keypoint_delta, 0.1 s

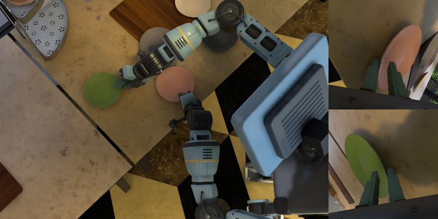R -202 1312 562, -69 71 -15, 69 71 13, 16. L 44 1313 509, -26 70 66, -26 -71 65, 17. Camera 2097, -2 94 33, 100 2 0

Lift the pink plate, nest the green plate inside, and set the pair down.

R500500500510511502489489498 L500500500504511489496487511
